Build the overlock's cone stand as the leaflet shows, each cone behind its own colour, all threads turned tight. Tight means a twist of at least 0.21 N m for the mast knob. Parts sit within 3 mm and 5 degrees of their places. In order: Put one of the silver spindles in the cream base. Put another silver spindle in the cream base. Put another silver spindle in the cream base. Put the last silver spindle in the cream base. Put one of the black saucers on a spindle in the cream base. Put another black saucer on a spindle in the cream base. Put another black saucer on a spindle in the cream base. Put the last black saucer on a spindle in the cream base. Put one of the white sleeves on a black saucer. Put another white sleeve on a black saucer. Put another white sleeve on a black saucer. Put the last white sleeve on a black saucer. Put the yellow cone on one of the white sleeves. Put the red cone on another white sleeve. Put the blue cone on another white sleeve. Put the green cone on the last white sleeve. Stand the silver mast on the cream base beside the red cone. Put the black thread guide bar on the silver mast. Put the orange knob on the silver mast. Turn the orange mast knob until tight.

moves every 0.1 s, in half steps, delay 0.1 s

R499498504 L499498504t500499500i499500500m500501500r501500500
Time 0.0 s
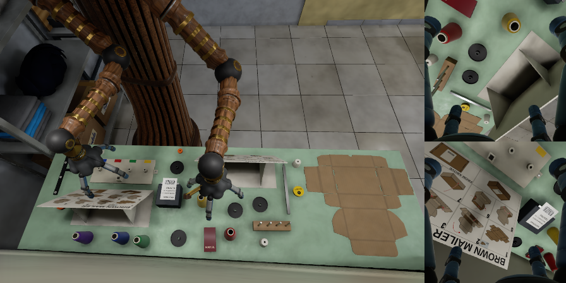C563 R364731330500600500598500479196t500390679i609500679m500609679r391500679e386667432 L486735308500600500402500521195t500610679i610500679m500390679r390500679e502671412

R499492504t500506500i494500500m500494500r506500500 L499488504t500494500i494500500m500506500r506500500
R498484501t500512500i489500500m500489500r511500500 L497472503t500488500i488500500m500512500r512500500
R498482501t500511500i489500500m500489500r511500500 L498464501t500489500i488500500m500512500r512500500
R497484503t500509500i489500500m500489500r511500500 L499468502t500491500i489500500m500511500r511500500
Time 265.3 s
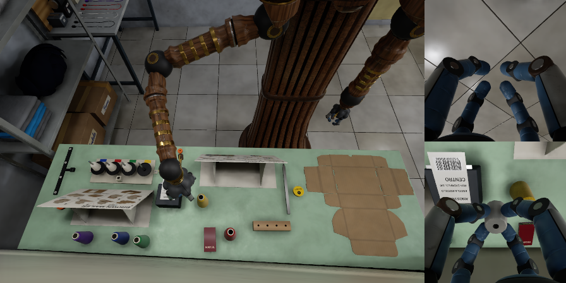C563 R446761317500600500568500426029t500476677i525500677m499525678r476500678e435662415 L716891490500600500400500506029t500524678i525500679m500475679r475500679e667747436

R409490554e490486552
R408490556i469498481m502467479r533502479e493490547
R408492556e495490546
R408492556e496490540
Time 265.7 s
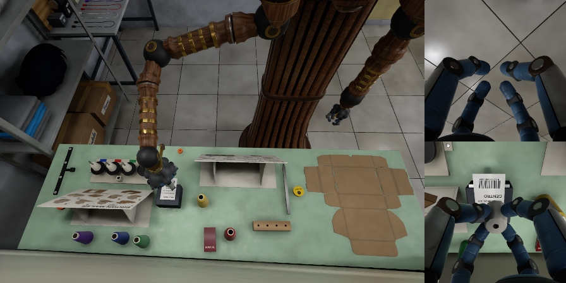C563 R423759331500600500568500426029t500476677i525500677m500525678r476500678e433659430 L716891490500600500400500506029t500524678i525500679m500475679r475500679e668746436

R408490556e497490538
R409490554e497490531
R408490556e499492528
R411492553e499496522
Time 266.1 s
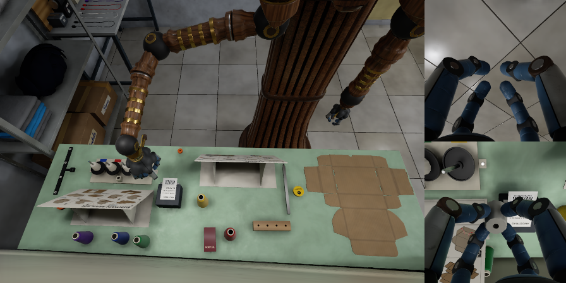C563 R402757343501600500568500426029t500476677i525500677m500525678r476500678e432657437 L716891490500600500400500506029t500524678i525500679m500475679r475500679e668747436

R414492552e500498515
R429492543e500496511
R451492531
R473494517
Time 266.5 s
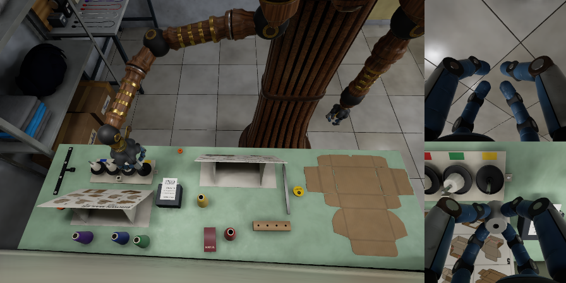C563 R386757352501600500568500426029t500476677i525500677m500525678r476500678e432657440 L716891490500600500400500506029t500524678i525500679m500475679r475500679e667747436

R490496507
R501498503
hold
hold
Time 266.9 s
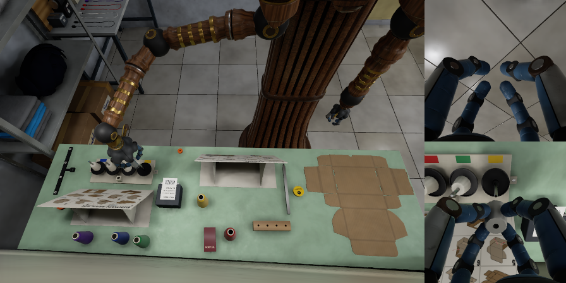C563 R384756353500600501568500426029t500476677i525500677m500525678r476500678e432657440 L716891490500600500400500506029t500524678i525500679m500475679r475500679e668747436

R503510514
R504522526
R503526523
R504524511
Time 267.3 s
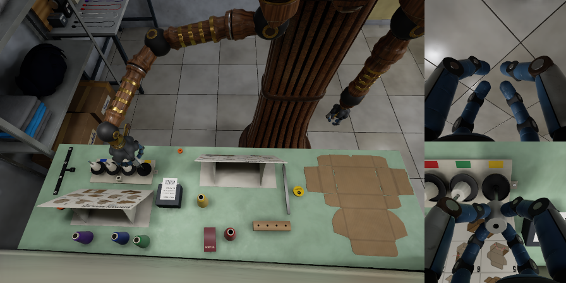C563 R384761356500600501568500426029t500476677i525500677m500525678r476500678e433659443 L716891490500600500400500506029t500524678i525500679m500475679r475500679e667747436

R505516504
hold
hold
hold
